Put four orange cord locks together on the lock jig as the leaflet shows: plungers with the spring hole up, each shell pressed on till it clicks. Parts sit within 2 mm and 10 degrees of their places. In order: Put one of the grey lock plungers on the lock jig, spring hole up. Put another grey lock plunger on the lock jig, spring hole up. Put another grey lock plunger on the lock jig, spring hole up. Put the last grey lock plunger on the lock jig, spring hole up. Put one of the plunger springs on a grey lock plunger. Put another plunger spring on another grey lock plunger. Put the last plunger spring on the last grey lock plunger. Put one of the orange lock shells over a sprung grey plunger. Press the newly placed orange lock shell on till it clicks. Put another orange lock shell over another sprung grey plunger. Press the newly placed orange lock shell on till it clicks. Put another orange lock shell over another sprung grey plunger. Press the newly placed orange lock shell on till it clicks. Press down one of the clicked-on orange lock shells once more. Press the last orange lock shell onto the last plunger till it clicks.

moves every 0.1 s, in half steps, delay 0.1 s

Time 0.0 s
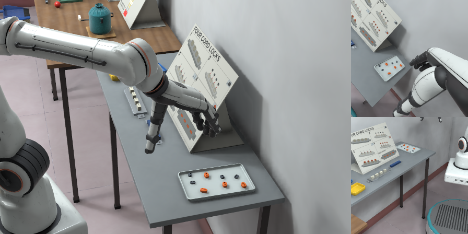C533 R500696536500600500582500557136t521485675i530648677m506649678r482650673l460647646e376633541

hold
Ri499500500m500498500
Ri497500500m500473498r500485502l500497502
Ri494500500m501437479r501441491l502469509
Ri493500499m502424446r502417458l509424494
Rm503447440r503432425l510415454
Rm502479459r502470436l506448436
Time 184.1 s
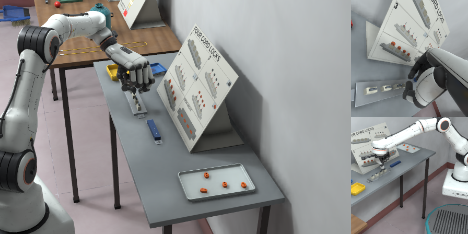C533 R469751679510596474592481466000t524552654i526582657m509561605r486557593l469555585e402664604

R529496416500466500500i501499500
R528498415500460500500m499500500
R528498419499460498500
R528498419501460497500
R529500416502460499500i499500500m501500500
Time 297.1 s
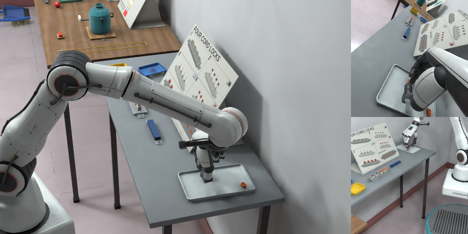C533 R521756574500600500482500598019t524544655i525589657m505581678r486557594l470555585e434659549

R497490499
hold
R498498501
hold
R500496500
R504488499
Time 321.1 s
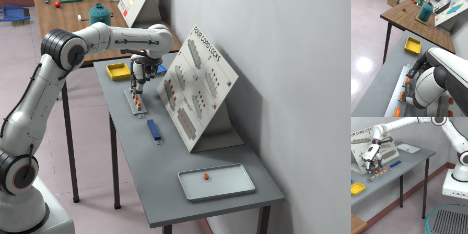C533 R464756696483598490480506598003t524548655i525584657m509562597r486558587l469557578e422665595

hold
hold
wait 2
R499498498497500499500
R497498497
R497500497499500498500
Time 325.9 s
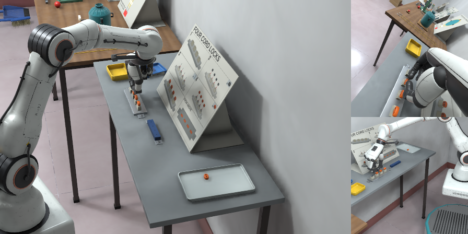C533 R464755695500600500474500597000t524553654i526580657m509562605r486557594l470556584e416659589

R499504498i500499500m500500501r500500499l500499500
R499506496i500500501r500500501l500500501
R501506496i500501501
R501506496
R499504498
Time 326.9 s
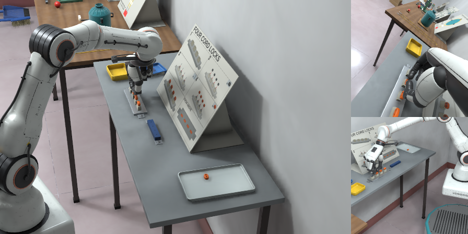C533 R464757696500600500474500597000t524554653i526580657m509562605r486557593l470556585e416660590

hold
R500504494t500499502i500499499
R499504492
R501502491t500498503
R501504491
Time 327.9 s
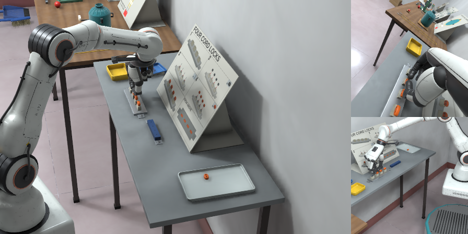C533 R465756695500600500474500597000t524554656i526581656m509562606r486557593l470556585e416659588

R502506487
Ri500498501
Rt500500499
Rt500501498
Ri499502503
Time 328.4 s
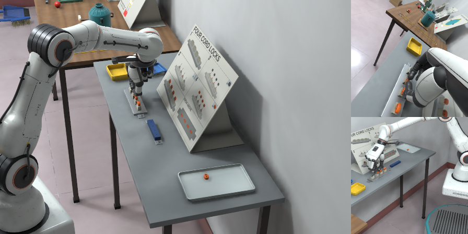C533 R465756693500600500474500597000t524552656i527577654m509562605r486557593l470556585e416658588

Ri499503504
Ri499504504
R500506500i499505505
R499506503i499506505
R497506503i498507505
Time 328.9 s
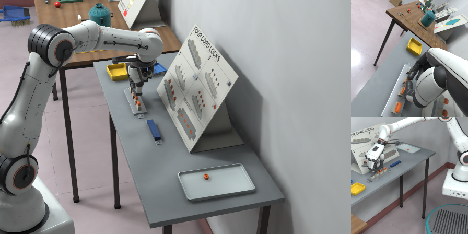C533 R465756694500600500474500597000t524553654i527576655m509562605r486557593l470556585e416659588

R496508501
R498508501i499504503
R498506501
R499504503t500500501i500499500
R497504503
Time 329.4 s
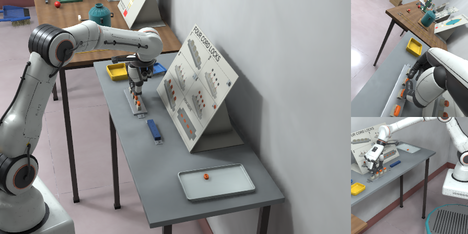C533 R464757695500600500474500597000t524554654i525584660m509562606r486557593l470556585e416659589

R497504503
R497504503i500497498
Rt500501501i500496498
Ri501496497
R499504498t500502501i501495497
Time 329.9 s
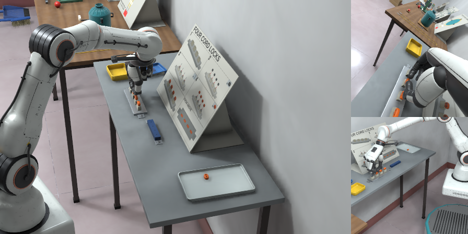C533 R464757696500600500474500597000t524552655i525583659m509562606r486557593l470556585e416659589

Ri501494496
R499504498t500502499m499500499l500500499
Rm500500496r500500497l500500497
R501506496m500499495r500500496l501500496
R501508491m500500495r500500496l501501496
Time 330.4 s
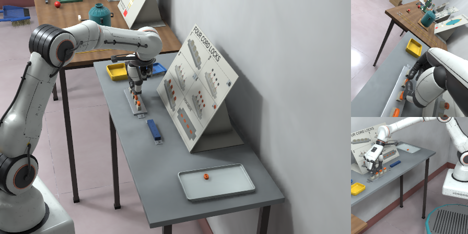C533 R464757697500600500474500597000t524553654i526579656m509562603r486557592l469556583e416659590

R503508489m500500496r500501496
R503506489
R502506487m500500498l500500498
R502506487
R502506487
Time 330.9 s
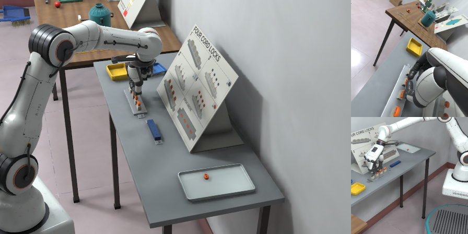C533 R464757695500600500474500597000t524554654i526579655m509562598r486558587l470557579e416659589

R502508487r499501499
R502508487
R502510487
hold
hold
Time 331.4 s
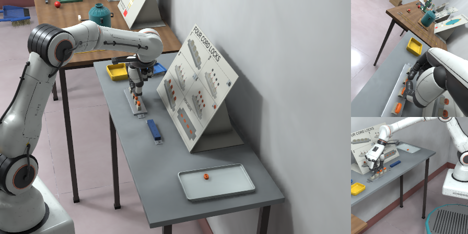C533 R465757693500600500474500597000t524553654i527576653m509562597r486559586l469557578e416658588

Rt501501499i499502503
hold
hold
R499508498
R498508501
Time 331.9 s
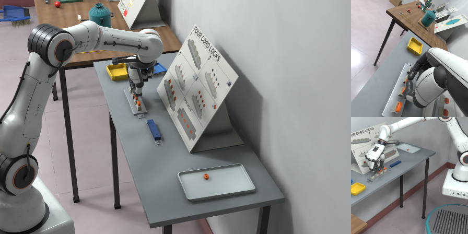C533 R465757693500600500474500597000t525554654i527575653m509562597r486559586l469557578e416658588

R499508503
R499508503
R497508505
R497508503
R497508503
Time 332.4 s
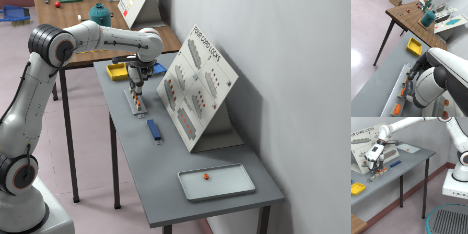C533 R465757695500600500474500597000t525554653i527576654m509562597r486559586l469557578e416659589

R497508503
R497508503
hold
R498504501
R499504503
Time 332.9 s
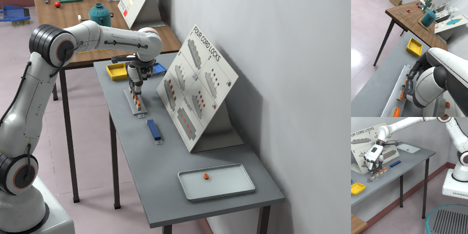C533 R464757696500600500474500597000t525555652i526578656m509562597r486559586l469557578e416659590

hold
Ri500499500
hold
hold
hold
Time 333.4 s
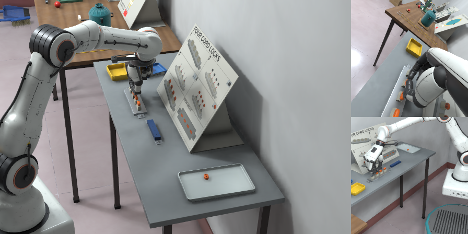C533 R464757697500600500474500597000t525555652i526577656m509562597r486559586l469557578e416660590

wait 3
Rl501500501
Rt500499502m500500501r500500501
R499500496t500498502i500501500m500500502r500499502l501500502
R499492496t499496502i499504500m500500503r500499504l500500502
R501488496t499495502i499506501m500499505r500498505l500500502
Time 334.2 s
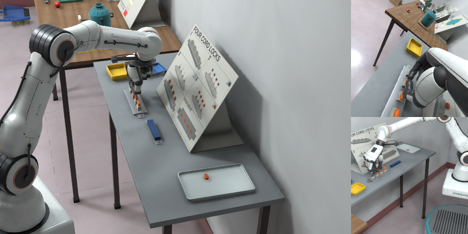C533 R464757697500600500474500597000t525554653i526579656m509562599r486558589l470556580e416659590

R501484497i499505501m500499505l500500502
R499482498t500498501m499500503r500500503l500500502
R499480498m499501503l500500502
Rl501500502
R499494496r500500501
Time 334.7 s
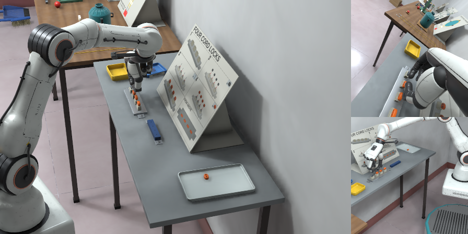C533 R464753697500600500474500597002t524550655i525584657m509561605r486557593l469556583e416659589

Rl501499501
hold
Rl500499501
R501496497500504500500
R501492497501512502500i501500500
R499492496501526502500
R499494496500542500500
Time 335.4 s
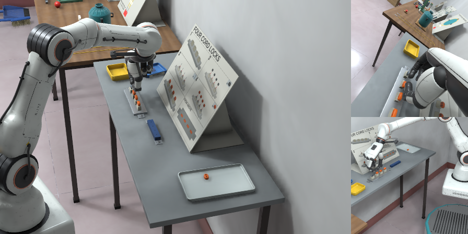C533 R464752696499600500480500598002t524550655i526585657m509561605r486557594l469555585e414657587

R500494494500550500500i499500500
R500494494501552502500
R500496494500552500500
R500498494500548500500
R498498494500544500500
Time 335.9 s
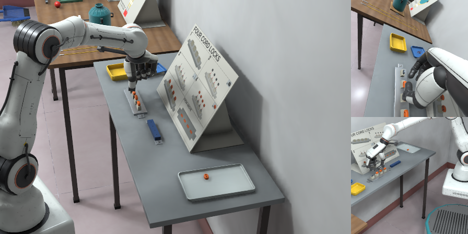C533 R464752695496600500527501596002t524550655i525585657m509562605r486557594l469555585e406653581

R498498494499542498500
R499498496499542498500
R499498496502542499500
R500498494502542499500i500499500
R500498494499542498500i501499500
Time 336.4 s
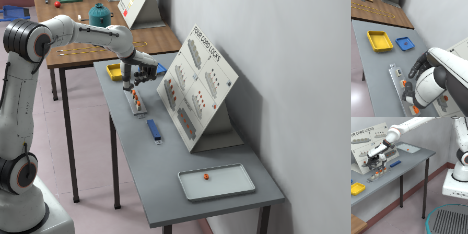C533 R464752695495600503562500578002t524550655i525585657m509562605r486557594l469555585e402651580

R499498496499544498500
R499500496499548498500
R501500496499550498500i499500500
R501500497499550498500
R499502498500542500500
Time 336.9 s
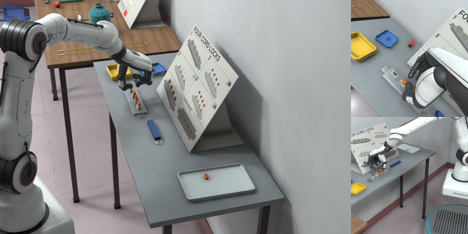C533 R464752694497600506590500544002t524550655i526584657m509562605r486557594l469555585e399652583

R499502498499528498500
R499500498499514498500
R499500498499506498500
hold
hold
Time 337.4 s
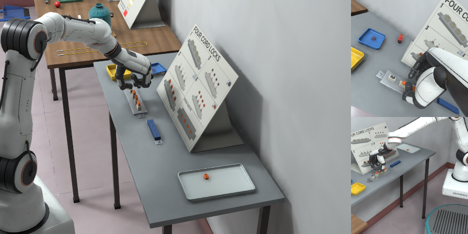C533 R464753694499600507597499526002t524550655i525584657m509562605r486557594l469555585e399653586

R499502498
R499508498501500502500
R499512498i500500499
R499512498
R499510498i501500500
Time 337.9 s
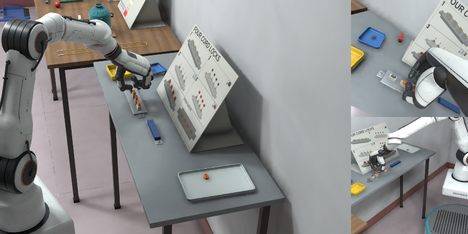C533 R464755694498600507597500526002t524550655i526584657m509562605r486557594l469555585e400653587

R499508498
R499506496
R499506496
Ri499500500
hold
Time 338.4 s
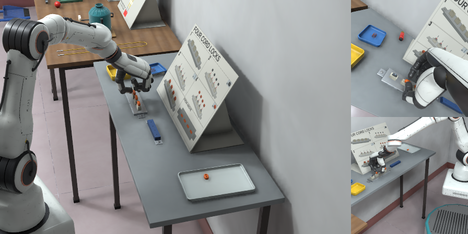C533 R464758694498600507597500526002t524550655i526584657m509562606r486557594l469555585e400654587

hold
Rt500505500i500495500
hold
Rt500505500i500494500
Rt500504500i501494500
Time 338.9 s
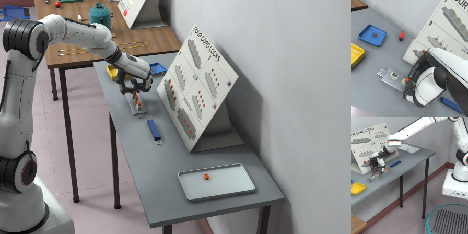C533 R464758694498600507597500526000t524554655i526581658m509561605r486557594l469555585e400654587

Rt500500499i500498498
Rt501501498i501497497m500500497r500501496l501501497
Rm500500495r500500496l501501496
Rt500504499i500497499r500500496
Rm500500495r500500496l501501496
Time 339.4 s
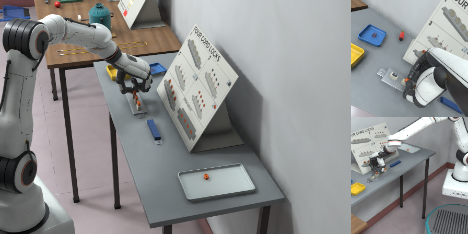C533 R464758694498600507597500526000t525554654i526579656m509562601r486557590l470556581e400654587

Rm500500496r500500496
Rm500500496r500501496l500501497
Rm500501497r500501497l500501498
hold
Rt501503498m500501498r500502498
R499496498
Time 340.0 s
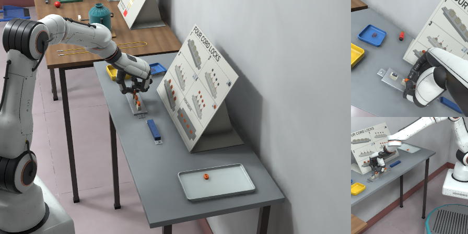C533 R464758694498600507597500526000t524555655i526579657m509563595r486558585l469558576e400654587

hold
R500494500
hold
R498496501
R498496501
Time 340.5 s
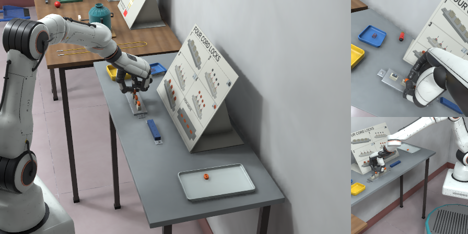C533 R464757695498600507597500526000t524555654i526579657m509563594r486560584l469558576e400654587

hold
hold
R499498498
hold
hold
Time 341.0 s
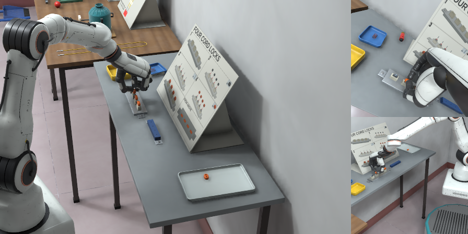C533 R464757695498600507597500526000t524555654i526579657m509563594r486560584l469558576e400654588

hold
hold
hold
hold
hold
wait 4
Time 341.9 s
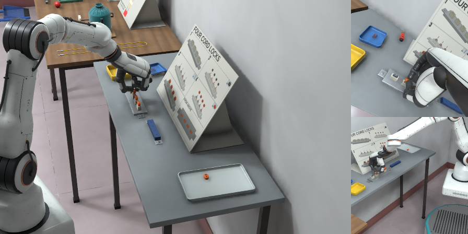C533 R464757695498600507597500526000t524555654i526579657m509563594r486560584l469558576e400654588

hold
hold
hold
hold
hold
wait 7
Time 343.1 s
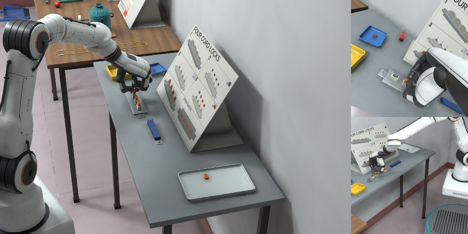C533 R464757695498600507597500526000t524555654i526579657m509563594r486560584l469558576e400654588

hold
hold
hold
hold
hold
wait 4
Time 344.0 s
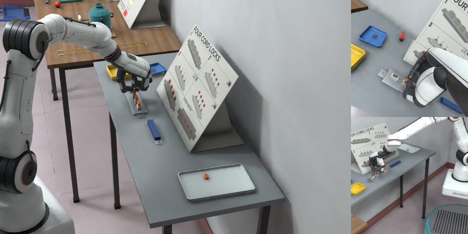C533 R464757695498600507597500526000t524555654i526579657m509563594r486560584l469558576e400654588

hold
hold
hold
hold
hold
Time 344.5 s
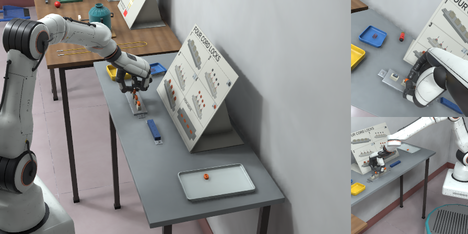C533 R464757695498600507597500526000t524555654i526579657m509563594r486560584l469558576e400654588

hold
hold
hold
hold
hold
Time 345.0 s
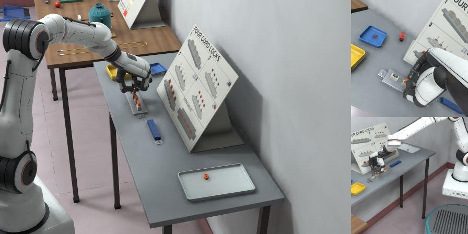C533 R464757695498600507597500526000t524555654i526579657m509563594r486560584l469558576e400654588

hold
hold
hold
hold
hold
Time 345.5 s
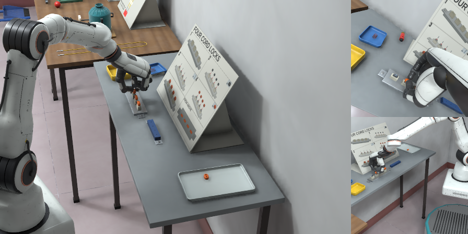C533 R464757695498600507597500526000t524555654i526579657m509563594r486560584l469558576e400654588

hold
hold
hold
hold
hold
hold
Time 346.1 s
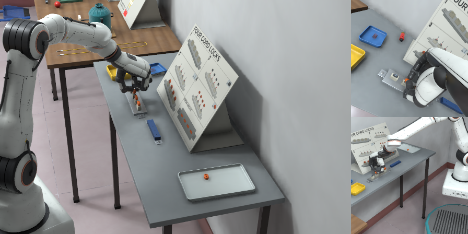C533 R464757695498600507597500526000t524555654i526579657m509563594r486560584l469558576e400654588

hold
hold
hold
hold
hold
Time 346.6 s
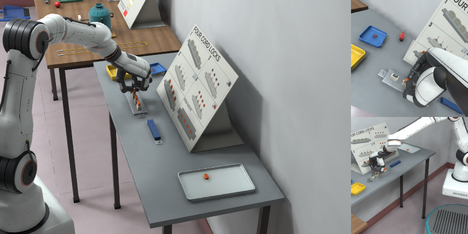C533 R464757695498600507597500526000t524555654i526579657m509563594r486560584l469558576e400654588

hold
hold
hold
hold
hold
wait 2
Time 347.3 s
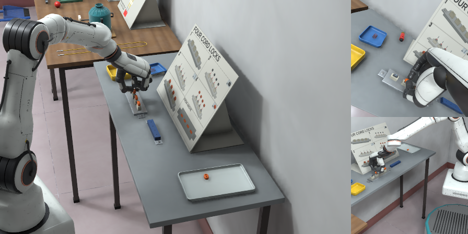C533 R464757695498600507597500526000t524555654i526579657m509563594r486560584l469558576e400654588

hold
R499496498496500493500
R497496499491498486500
R496496499488498483500
R496496499486500484500
R497496499486500490500
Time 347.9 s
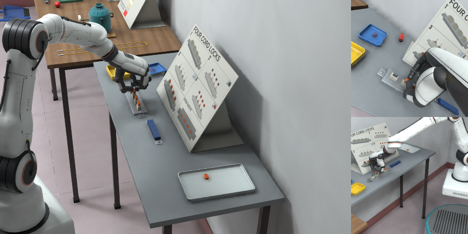C533 R464756695507600500596493527000t524555654i526579657m509563594r486560584l469558576e398655591

R497496499485500494500
R500494500
R500494500
hold
hold
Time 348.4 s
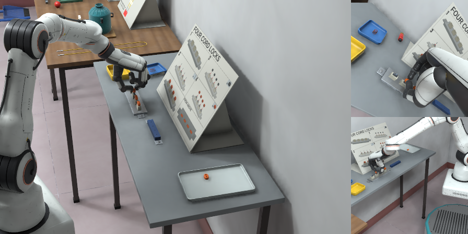C533 R464756695511599492596491528000t524555654i526579657m509563594r486560584l469558576e398656593

hold
hold
hold
R499498498497500499500
R497496499492500494500
R496498501487498492500
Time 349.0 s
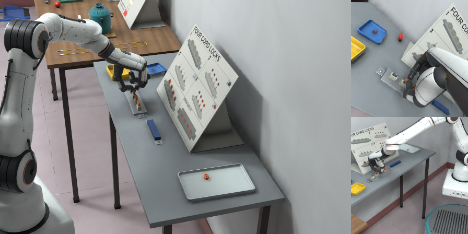C533 R464755695513599490596490528000t524555654i526579657m509563594r486560584l469558576e398657594

R495498504487498492500
R497498503490500495500
R498498501
R500500500
R499502498
